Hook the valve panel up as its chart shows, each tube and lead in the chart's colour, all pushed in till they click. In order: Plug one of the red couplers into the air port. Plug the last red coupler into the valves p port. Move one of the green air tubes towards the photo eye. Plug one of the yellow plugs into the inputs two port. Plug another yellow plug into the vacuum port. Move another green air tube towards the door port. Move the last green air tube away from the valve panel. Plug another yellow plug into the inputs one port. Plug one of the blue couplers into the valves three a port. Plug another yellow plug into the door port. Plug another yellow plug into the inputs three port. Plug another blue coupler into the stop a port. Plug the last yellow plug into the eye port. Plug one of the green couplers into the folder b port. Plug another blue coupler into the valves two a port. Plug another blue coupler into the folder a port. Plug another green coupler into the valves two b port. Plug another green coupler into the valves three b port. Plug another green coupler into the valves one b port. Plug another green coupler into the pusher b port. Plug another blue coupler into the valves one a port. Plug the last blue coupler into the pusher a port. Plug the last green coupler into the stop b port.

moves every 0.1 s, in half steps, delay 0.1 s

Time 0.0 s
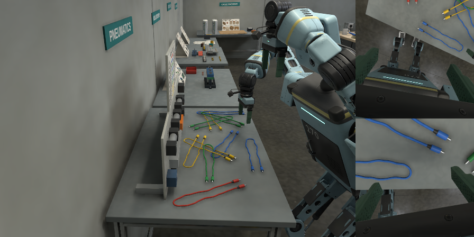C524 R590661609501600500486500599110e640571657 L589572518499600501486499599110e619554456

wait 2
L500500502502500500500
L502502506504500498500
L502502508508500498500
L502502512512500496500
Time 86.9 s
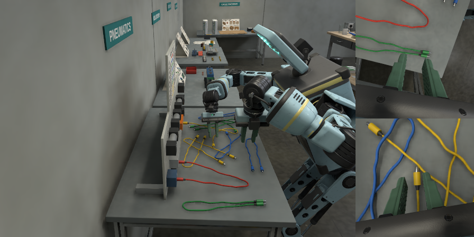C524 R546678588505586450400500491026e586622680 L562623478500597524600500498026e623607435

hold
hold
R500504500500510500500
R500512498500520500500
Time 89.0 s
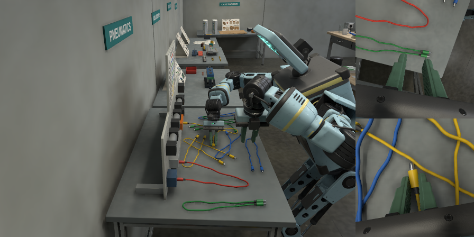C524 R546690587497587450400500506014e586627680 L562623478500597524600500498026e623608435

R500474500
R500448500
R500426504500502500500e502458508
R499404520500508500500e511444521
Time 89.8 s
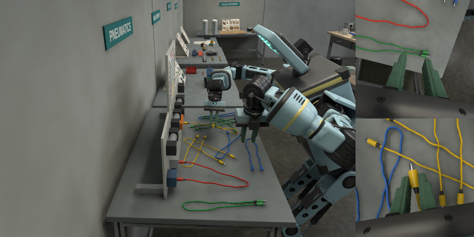C524 R546661595489587451402499520014e592612689 L562623478500597524600500498026e623607435

R494422605500550498500e568466562
R494450607500550500500e570478558
R492472605500552500500
R492492605500552500500
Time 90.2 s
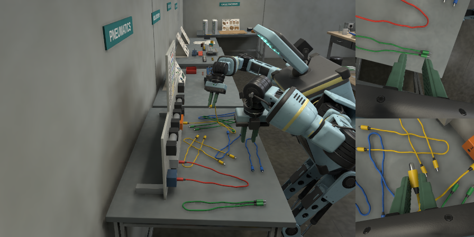C524 R545644618473586458416500554014e606603702 L562623478500597524600500498026e623607435

R492504607500550500500
R492522607500550500500
R492538607500552500500e554518531
R492556607500552498500e552522529
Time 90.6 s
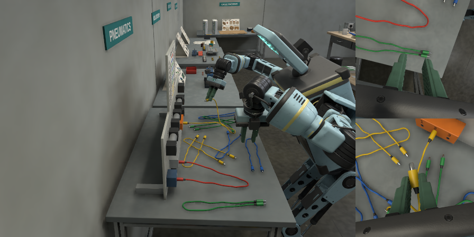C524 R543645641458586471443500582014e620606712 L562623478500597524600500498026e623608435

R492570607500552500500e545526523
R492582607500550500500
R490582603500548500500
R481580589500542500500
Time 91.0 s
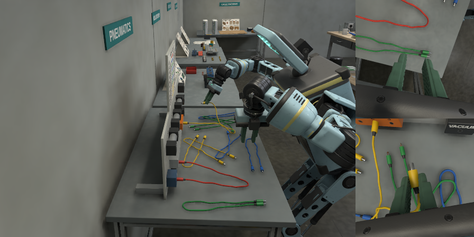C524 R541662667450586491483501598014e632613718 L562623478500597524600500498026e623608435

R470576570502534500500
R455564547502522500500
R443550525500512500500e455504483
R443532511
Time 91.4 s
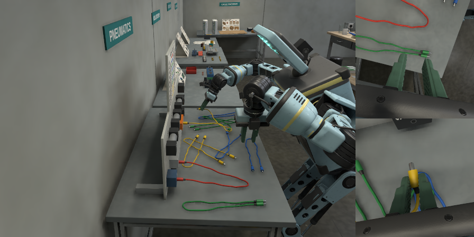C524 R533678681450586502505500600014e626617716 L562623478500597524600500498026e623607435

R448514505
R464508502
R478502501
R490500501
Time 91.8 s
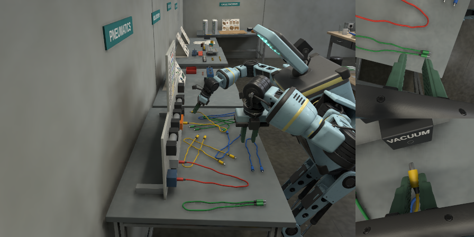C524 R524681682450587503506500600014e620617713 L562623478500597524600500498026e623607435

hold
hold
R486498505
R475496510
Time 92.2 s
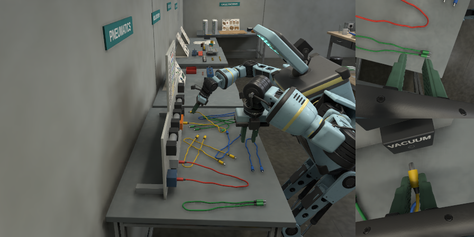C524 R523681682450586503506500600014e619617712 L562623478500597524600500498026e623607435

R474498508
R480500505502500502500
R484502503
R484504501
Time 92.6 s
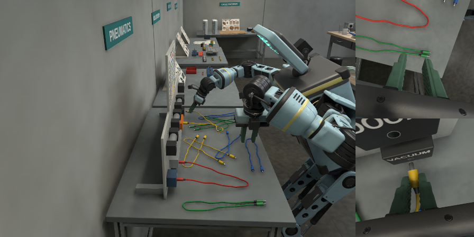C524 R518681684450586503506500600014e616617710 L562623478500597524600500498026e623607435

R484502501
R484498501498500502500
R478500501500500504500
R474500502500500506500
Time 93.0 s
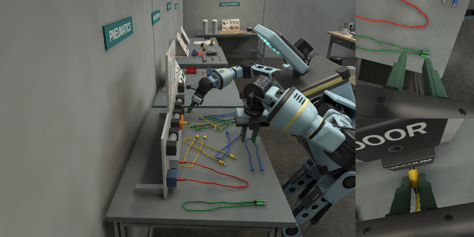C524 R515681684449586503506500600014e614618709 L562623478500597524600500498026e623607435

R476500501
hold
hold
hold
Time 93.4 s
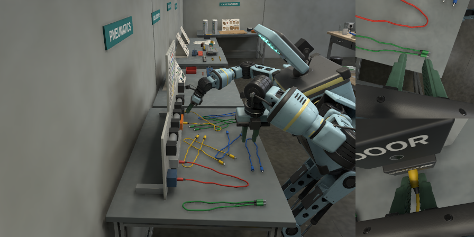C524 R514681684449586503506500600014e612618708 L562623478500597524600501498026e623607435

R494498500500500502500
R502498500500500500500
R504498500e502492502
hold
hold
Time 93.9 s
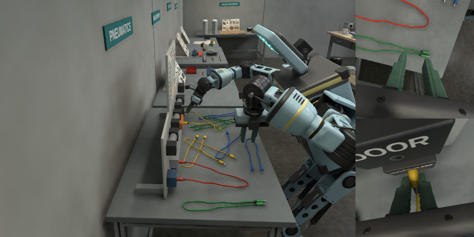C524 R514681684449586503506500600014e613617709 L562623478500597524600500498026e623607435

hold
R504498498500500498514
R504498498500500498512
hold
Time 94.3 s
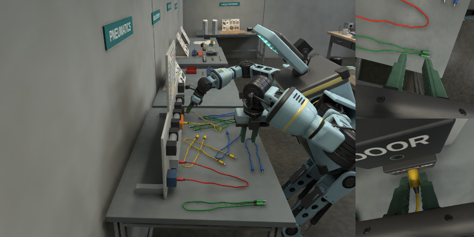C524 R514681684450586503507500600025e613617708 L562623478500597524600500498026e623607435

hold
R502500502
R510494499
R524484499
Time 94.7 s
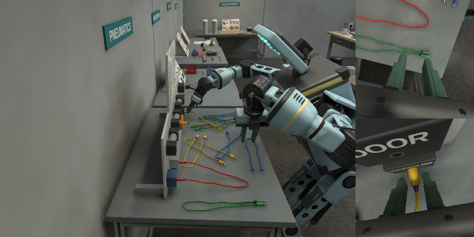C524 R515681684450586503506500600026e613617709 L562623478500597524600500498026e623607435

R546458495500498500500
R565436488500494500500
R577436473500488496500
R584454459502480492500
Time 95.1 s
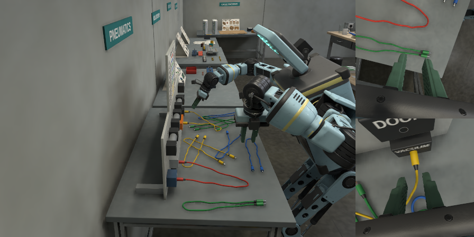C524 R526671682450586502503500600026e621614713 L562623478500597524600500498026e623607435

R591476445501470490500
R594494436501464488500e543492517
R598502430501462488500
R600504430503462488500
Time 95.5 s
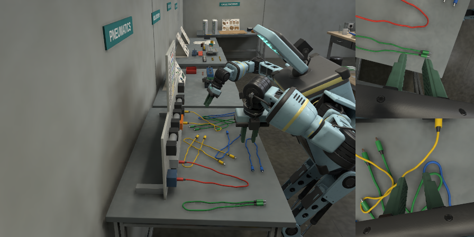C524 R545666670457590492481499598026e632613718 L562623478500597524600500498026e623607435

R596512432503464488500
R587524439503468488500
R565542452503474490500
R544556467502482492500
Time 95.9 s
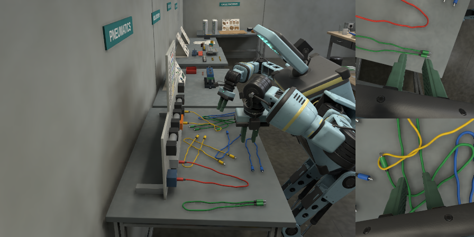C524 R565669656467593485457499590026e637614719 L562623478500597524600500498026e623607435

R523548483500490496500
R510532493
R502516500
hold
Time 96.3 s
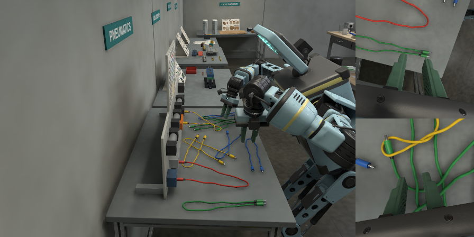C524 R570678653470594483451500587026e637616719 L562623478500597524600500498026e623607435

hold
R500500500
R500500500502500498491
R498506498505500490500
R496512494511500481500e449484483
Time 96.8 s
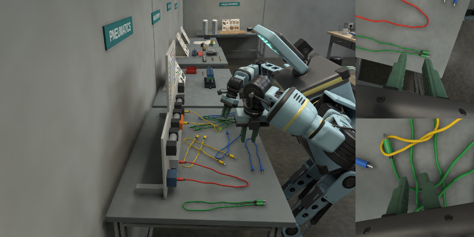C524 R569679653471595484452500588017e636617719 L562623478500597524600500498026e623607435

R494526492514500473500
R492538492516500471500
R496546496511500481500
R498542498504500494500
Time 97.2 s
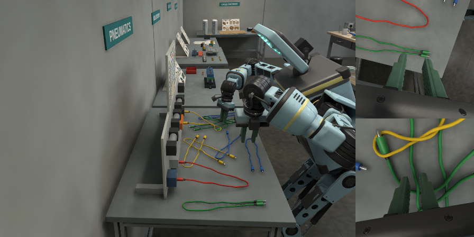C524 R568685651490599494451500587017e623614714 L562623478500597524600500498026e623607435

R502532500
R502518500
R500508500
hold
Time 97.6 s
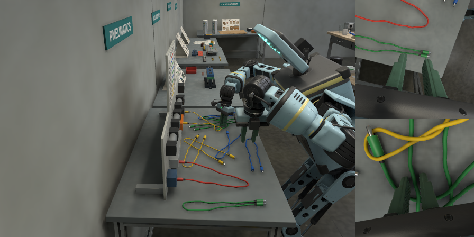C524 R568691651491599495452500587017e620617713 L562623478500597524600500498026e623607435

hold
R500500500500500500483
hold
hold
hold
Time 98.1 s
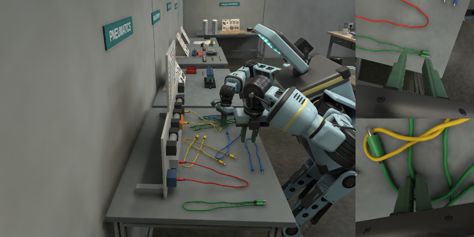C524 R568691651491599495451500587005e620617713 L562623478500597524600500498026e623607435

hold
hold
R504490500
R510474499500500502500
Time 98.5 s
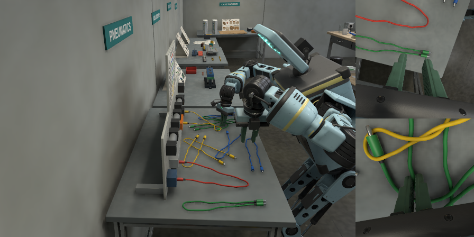C524 R568691651491599495451500587005e620617713 L562623478500597524600500498026e623607435

R522448497498500504500
R534428494496500504500
R538412492496500506500e539468518
R536404492496500506500
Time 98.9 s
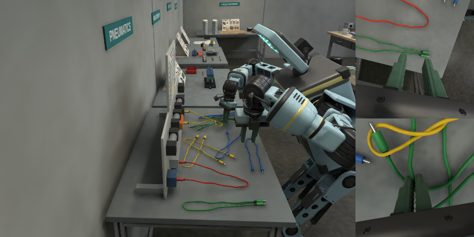C524 R574678650487599493452500587005e627612716 L562623478500597524600500498026e623607435

R527398490496500506500
R515396489496500506500
R505398490496500506500
R499396488494500506500
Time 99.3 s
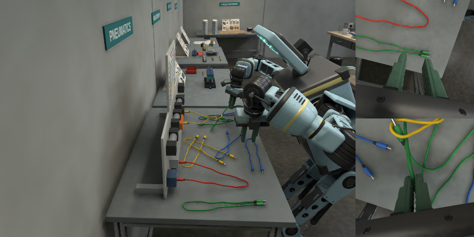C524 R578659649482598491452499588005e632608717 L562623478500597524600500498026e623608435

R497394486494500508500e502460494
R495394486494500508500
R495394486496500508500
R497396488496498508500
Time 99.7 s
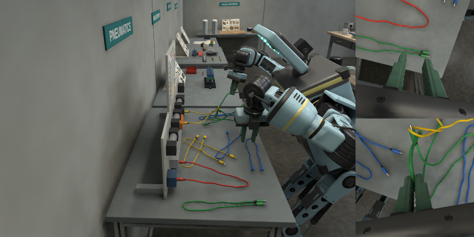C524 R578636646476596487452500588005e632600716 L562623478500597524600500498026e623607435

R495394488494500508500
R495394488494500508500
R497394486496500508500
R497396486496500508500
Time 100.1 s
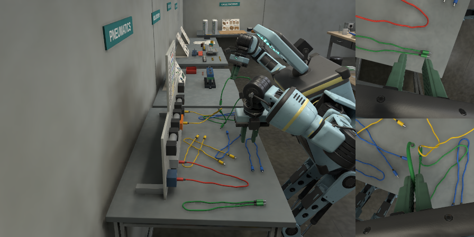C524 R577612643471594484452500587005e629592713 L562623478500597524600500498026e623607435

R495404488496500506500
R495414490496500506500
R498438494496500506500
R498462496
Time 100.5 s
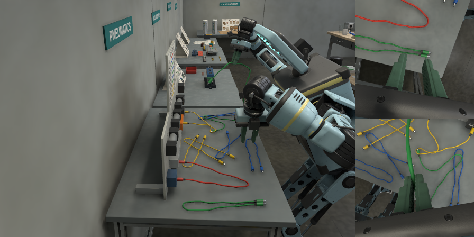C524 R576591641466592481451500587005e626583707 L562623478500597524600500498026e623607435

R498484498
hold
R500500500
hold
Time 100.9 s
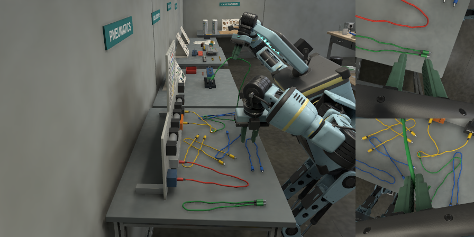C524 R576586640465591481451500587005e625581706 L562623478500597524600500498026e623607435

hold
hold
hold
hold
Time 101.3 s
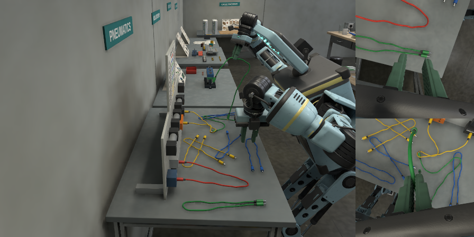C524 R576586640465591481452500587005e625581706 L562623478500597524600500498026e623607435

hold
hold
hold
hold
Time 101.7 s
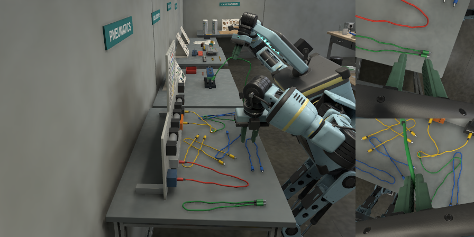C524 R576586640465591481452500587005e625581706 L562623478500597524600500498026e623607435

hold
hold
hold
hold
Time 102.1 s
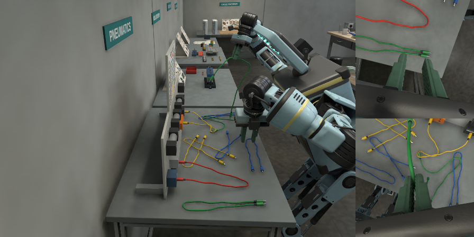C524 R576586640465591481452500587005e625581706 L562623478500597524600500498026e623607435

hold
hold
hold
hold
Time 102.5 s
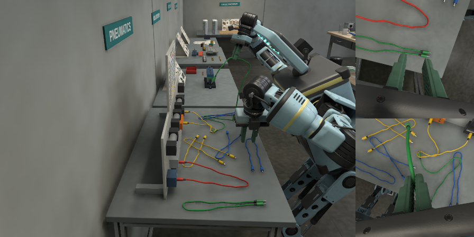C524 R576586640465591481452500587005e625581706 L562623478500597524600500498026e623607435

hold
hold
hold
hold
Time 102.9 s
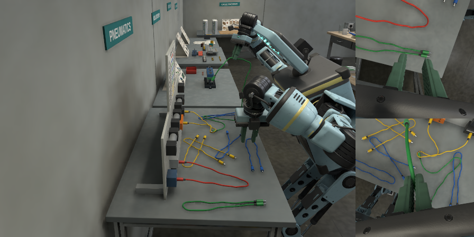C524 R576586640465591481452500587005e625581706 L562623478500597524600500498026e623607435

hold
hold
hold
hold
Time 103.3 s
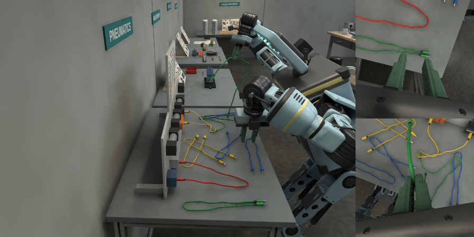C524 R576586640465591481452500587005e625581706 L562623478500597524600500498026e623607435

hold
hold
hold
hold
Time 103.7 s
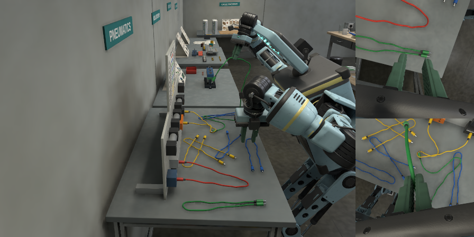C524 R576586640465591481452500587005e625581706 L562623478500597524600500498026e623607435

hold
hold
hold
hold
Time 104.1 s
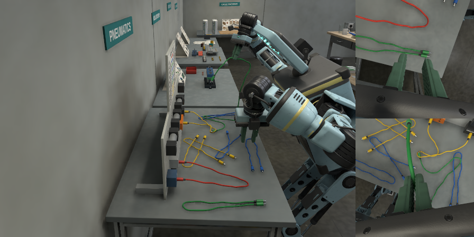C524 R576586640465591481452500587005e625581706 L562623478500597524600500498026e623607435

hold
hold
hold
hold
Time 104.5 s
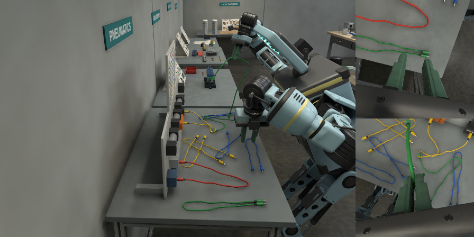C524 R576586640465591481452500587005e625581706 L562623478500597524600500498026e623607435

R498500508504492500500
R495502520508480502500
R490504541516464503500
R485504559524448505500
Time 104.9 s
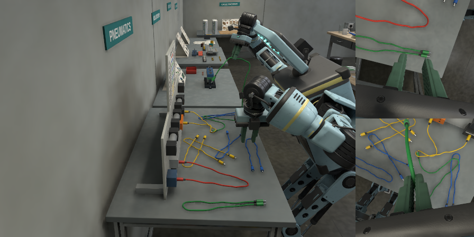C524 R575586642466592481445497584005e625582706 L562623478500597524600500498026e623607435

R484506569529438508500e511522515
R482506573529434512500e517524519
R482506575527432518500
R484508575527432520500
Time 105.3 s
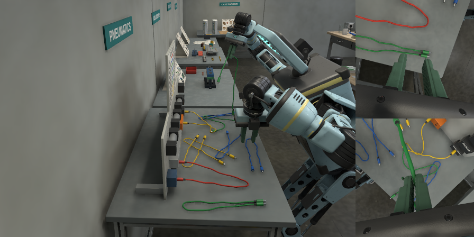C524 R572587656468593484416480550005e627587710 L562623478500597524600500498026e623607435

R484508575525432521500
R488506573523434519500
R492506569523436515500
R498506564527438510500
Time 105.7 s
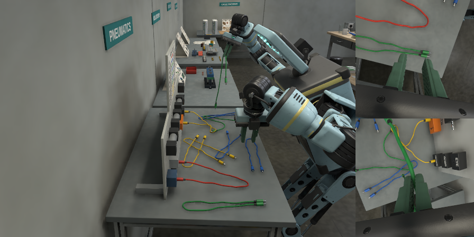C524 R569589672463591482407462498005e632595714 L562623478500597524600500498026e623607435

R502508562529438508500e521510509
R502508562529440510500
R502506564525440515500
R502506562523440519500
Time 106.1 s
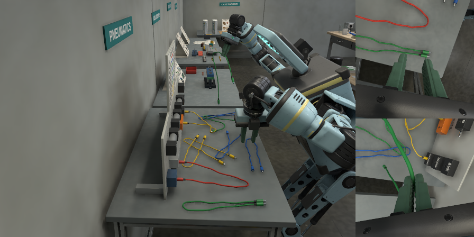C524 R569591687465592483423461450005e636598716 L562623478500597524600500498026e623608435

R503510558523444519500
R505516550523450517500
R509532546525454515500
R511548543529460512500
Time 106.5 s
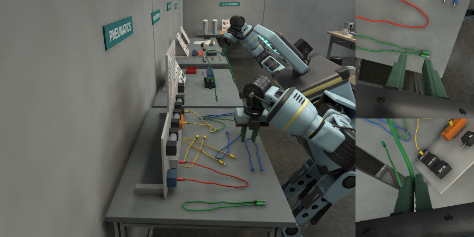C524 R569593699460590483456464417005e641602719 L562623478500597524600500498026e623607435

R510562537529470508500
R508574528524480505500
R501582518520488499500
R493584514516496493500
